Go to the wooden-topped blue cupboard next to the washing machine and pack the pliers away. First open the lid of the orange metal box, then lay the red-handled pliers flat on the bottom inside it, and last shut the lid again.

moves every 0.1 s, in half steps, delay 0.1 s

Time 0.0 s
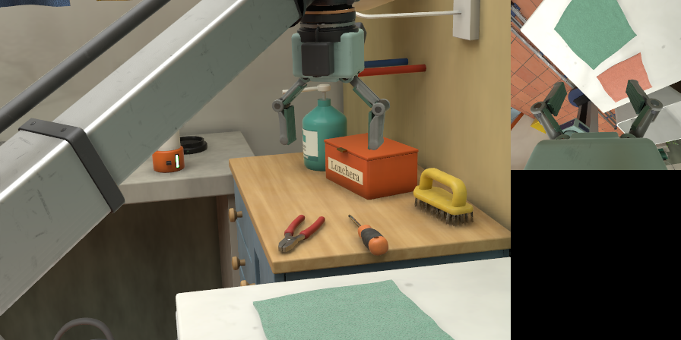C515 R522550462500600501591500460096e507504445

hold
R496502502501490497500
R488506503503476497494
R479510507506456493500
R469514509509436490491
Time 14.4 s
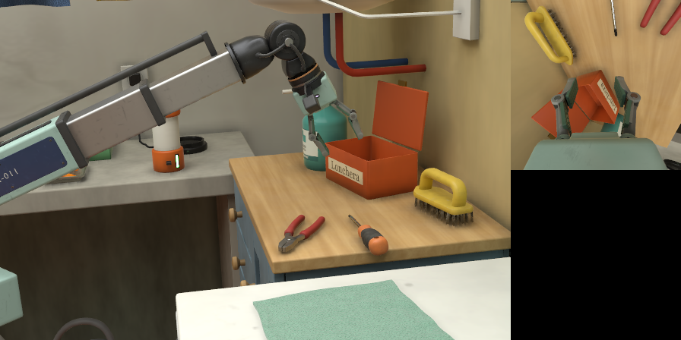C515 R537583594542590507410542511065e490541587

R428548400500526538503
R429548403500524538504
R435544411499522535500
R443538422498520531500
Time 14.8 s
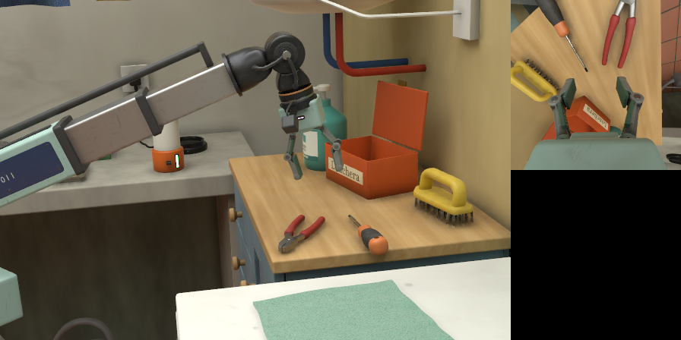C515 R524592577521598502405520525068e489545575

R450534433498518527500
R458528442499516523500
R471518461499510516503
R485508480499504508503
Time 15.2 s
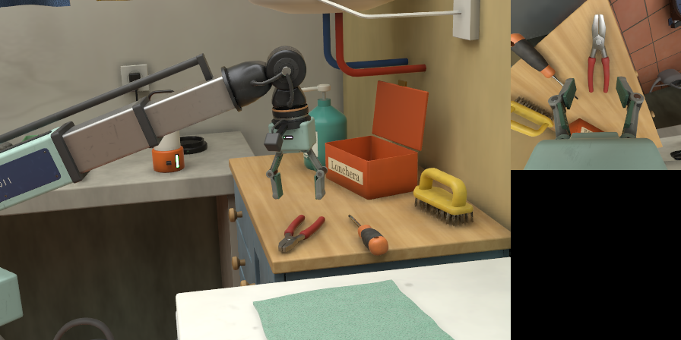C515 R515598564505600500407504535068e489549565

hold
hold
hold
R503518503
R506538506499500502497
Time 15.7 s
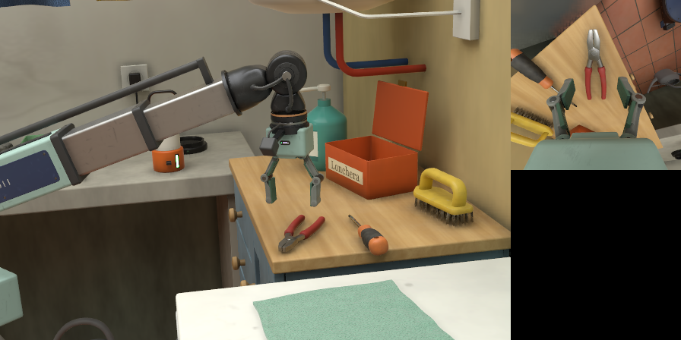C515 R513599562501600500407501537071e489550563

R508560507501500503500
R508568507501500503493
R505564504
R503552503
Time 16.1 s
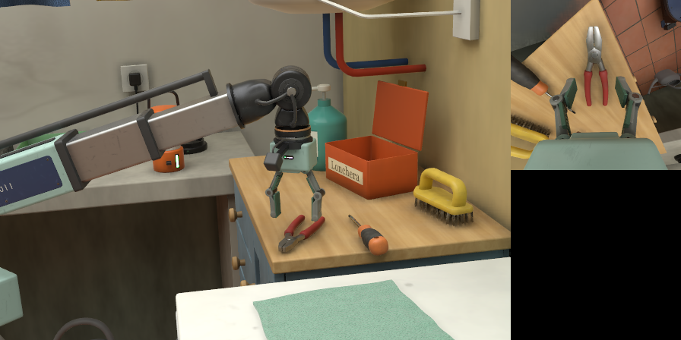C515 R514607563500600500407500537064e491557563

R500532500
hold
hold
R500500500500500500460
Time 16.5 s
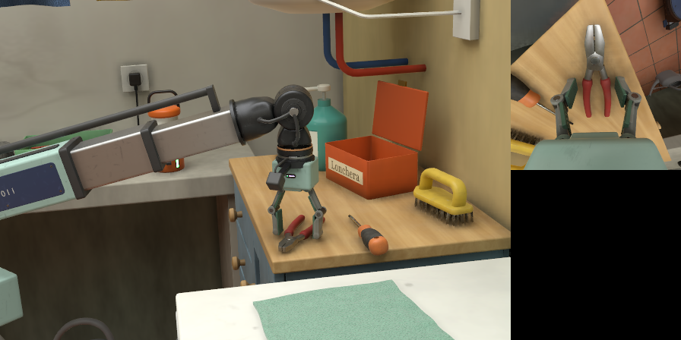C515 R515614563499600500407499537064e491563564

R500500500500500500460
R500500500500500500460
R500500500500500500460
R502500501500500500460
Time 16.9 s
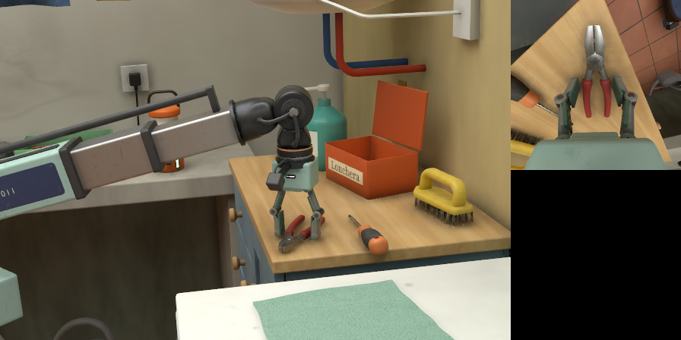C515 R515614563499600500407499537049e491563564

R502500501500500500490
R502496501501500498490
R503480503499496496490
R505458510499492491500
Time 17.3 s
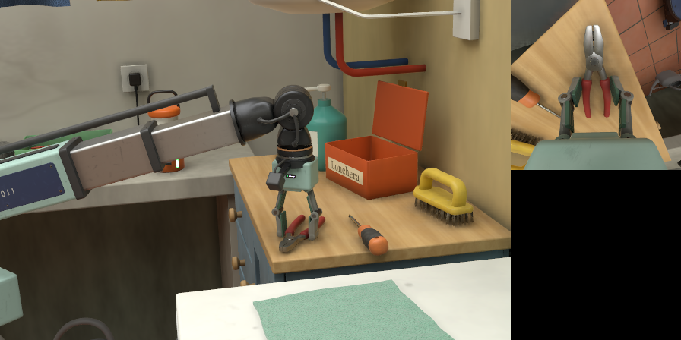C515 R515614563499600500407499537048e491563564

R513434525499484485500
R520422540501478477500
R530430556501472471500
R535446566502470469500
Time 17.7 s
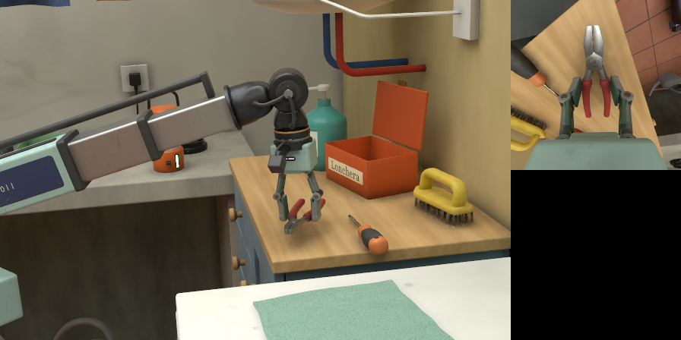C515 R517605566508600500405507530048e488555567

R539462574500468468500
R540470576500468468500
R538472576501468466500
R539472578502468467500
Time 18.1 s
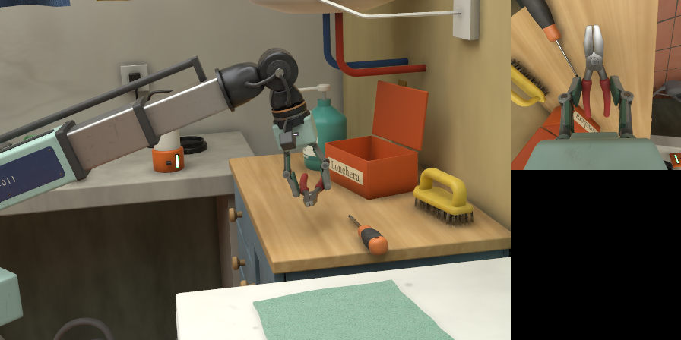C515 R522598577523597503404523514048e485550576

R539470578502468467500
R539470578501468466500
R538470576501468466500
R538472578501470466500
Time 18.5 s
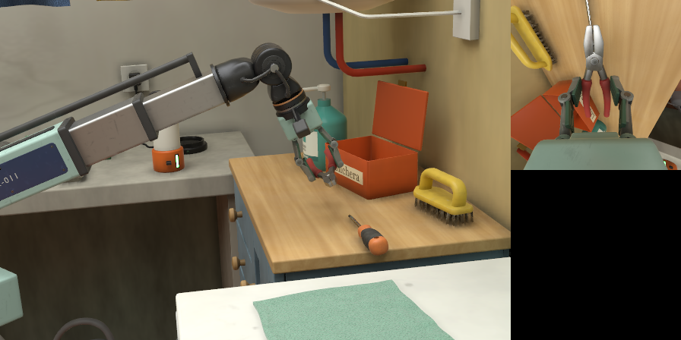C515 R530592592543590510410543493048e482549584

R537472573502470469500
R534474570501472471500
R529476558502476475500
R524480548501480479500
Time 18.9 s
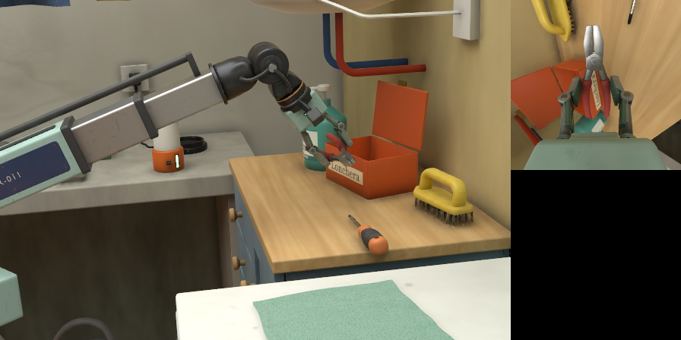C515 R537588605556580520423559478048e481550590

R515488530501488485500
R506494515
R501498503501498498500
hold
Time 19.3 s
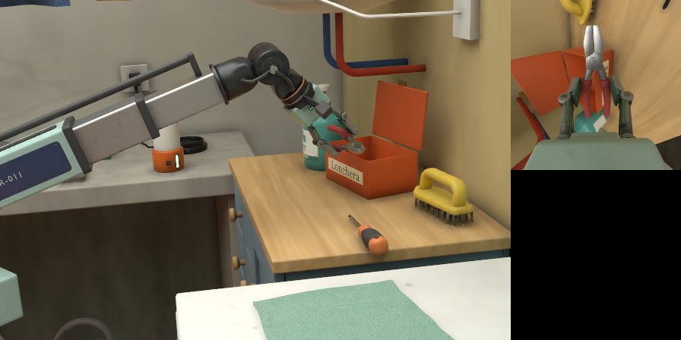C515 R540585612562574525431567472048e482551593

hold
R504500518
R510502541501500503500
R519502570499500504500
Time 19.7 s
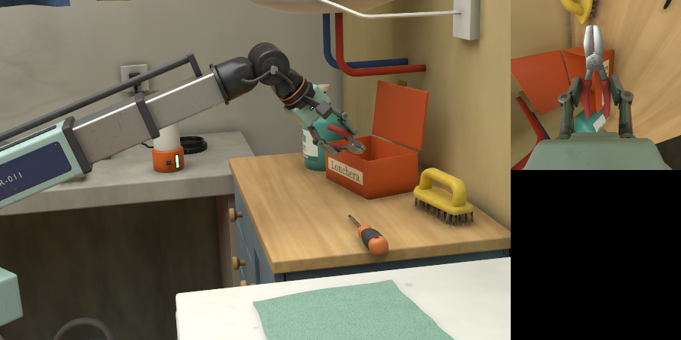C515 R540585612562575525431567471048e482551594

R527504585497500508500
R534504589497500508500
R541506585499500510500
R554510566496500511500
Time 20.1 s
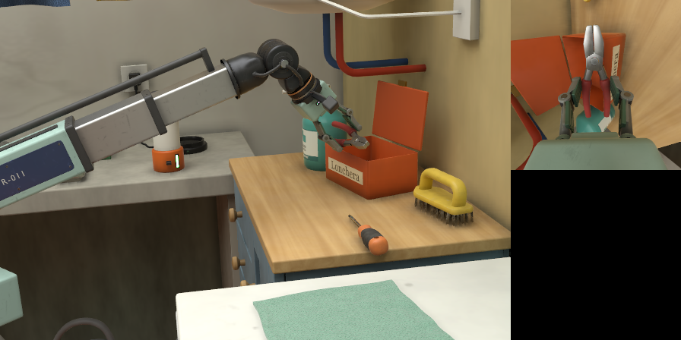C515 R544586625559577524429564471048e488550606

R562518548494500517500
R558534528490500524500
R548548520487500532500
R531558514486500537500
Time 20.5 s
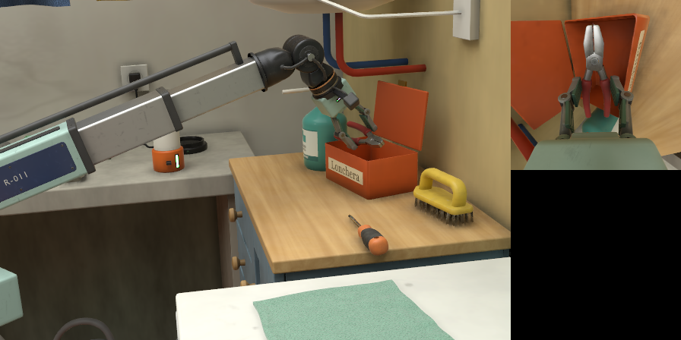C515 R554589635551583522423556469048e502549616

R520560509484500541500
R511556504482500541500
R504552501482500541500
R502550501482500541500
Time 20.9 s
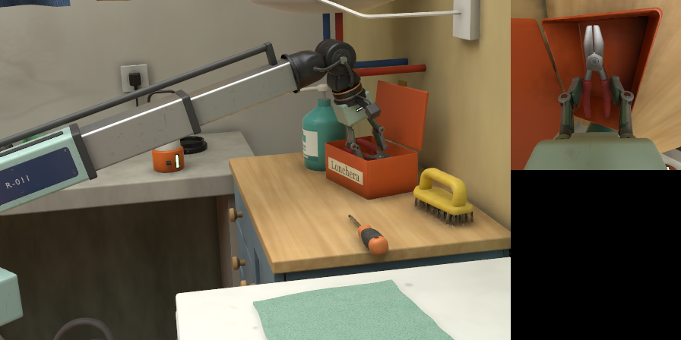C515 R559600637530594513413533464048e518552622

R500546500485500539500
R500540500487500534500
R498536499490500524500
R498530499493500515500
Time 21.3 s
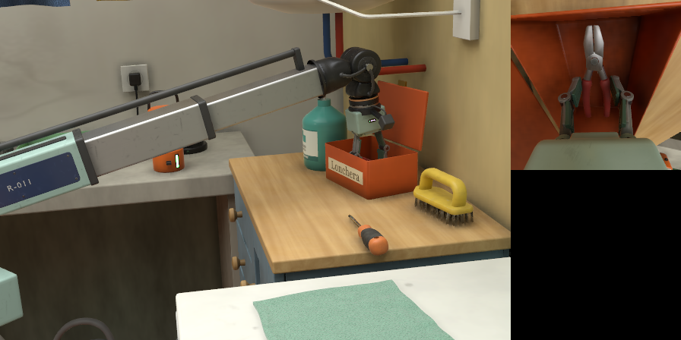C515 R559608637508600504408508462048e531557628

R498526499497500509514
R500518500498500506500
hold
hold
